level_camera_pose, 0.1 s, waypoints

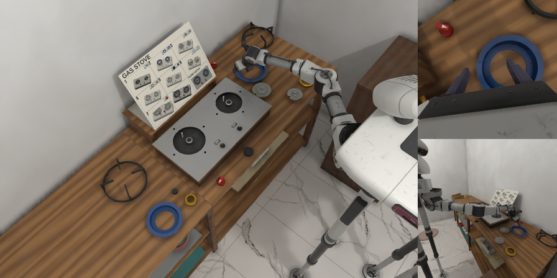R 94 1403 1315, -19 86 47, 88 -6 48, 82. Base. Camera 2263, -5 85 53, 100 6 0
R524851579481586547588494548082 B500500500

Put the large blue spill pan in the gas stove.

R524851579480586547588495547082
